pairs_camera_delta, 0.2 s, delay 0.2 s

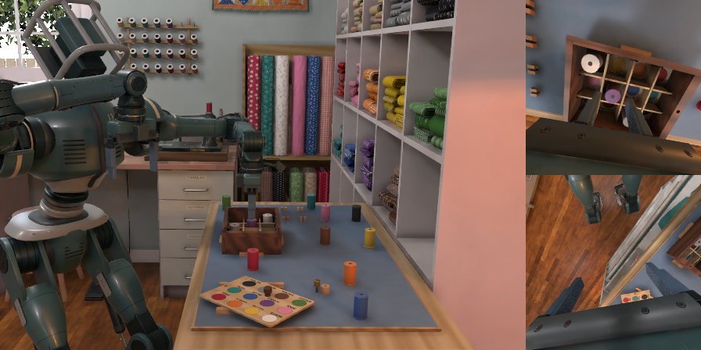R -313 -13 1373, -1 98 22, 66 -16 74, 110. L -32 108 1661, -1 98 22, 2 22 -97, 44. Base. Camera 560, 1 -98 -22

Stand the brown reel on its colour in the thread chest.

R: position x=+0 y=+0 z=+0 | L: position x=+67 y=-19 z=-17 rotation rx=+0.0 ry=+1.1 rz=+0.2 | base forward=+0 left=+0 turn_left=+0.0
